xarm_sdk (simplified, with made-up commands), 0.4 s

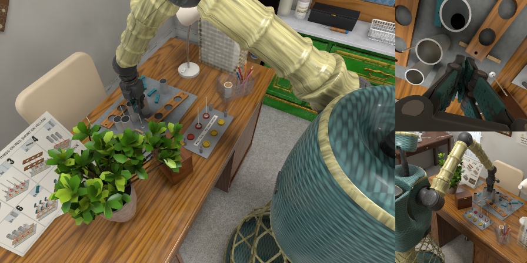R 797 -275 133, -1 0 -100, -100 4 1, 2. Base. Camera 296 335 942, 21 -56 -80, -95 -32 -3
arm.set_servo_cartesian([797.4, -274.6, 133.5, 179.6, 0.0, -92.2])
arm.set_gripper_position(16)
base.move(0.0, 0.0, 0.0)

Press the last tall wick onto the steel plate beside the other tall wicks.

arm.set_servo_cartesian([797.3, -273.7, 137.8, 179.7, 0.0, -92.2])
arm.set_gripper_position(0)
